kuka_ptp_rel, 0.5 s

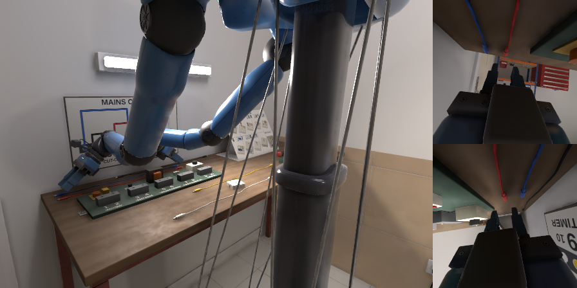R joints -19 35 56 -48 -108 -75, 592 -204 52, -6 -76 -65, 100 -8 0, 30. L joints -11 33 59 -50 -97 -87, 630 279 52, 5 77 -64, -100 7 0, 30. Torso joints 702. Base. Camera -285 513 384, 64 -74 -22, -75 -66 1

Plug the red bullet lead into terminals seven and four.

R: PTP_REL {A1 0.23, A2 1.46, A3 -5.15, A4 0.77, A5 2.66, A6 2.64}
L: PTP_REL {A1 0.07, A2 0.93, A3 -4.17, A4 0.20, A5 2.52, A6 2.10}
